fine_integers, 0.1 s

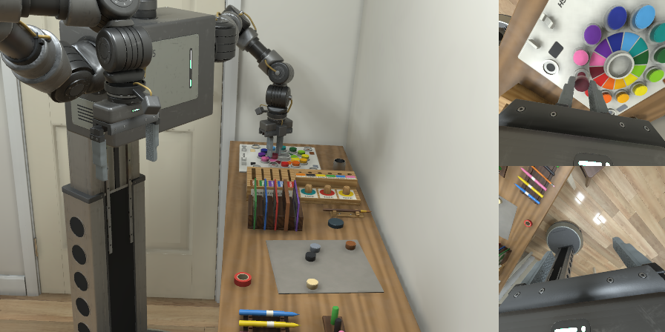R 361 -348 406, 0 0 -100, 0 -100 0, 110. L 51 624 58, 0 0 -100, 39 92 0, 26. Base. Camera 1106 -1029 833, -53 75 -39, 80 59 5
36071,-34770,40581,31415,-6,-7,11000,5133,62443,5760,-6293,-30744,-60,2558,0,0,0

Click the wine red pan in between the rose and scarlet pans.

36065,-34857,40561,31416,-7,-1,11000,5132,62360,5224,-6326,-30786,5,17,0,2,1
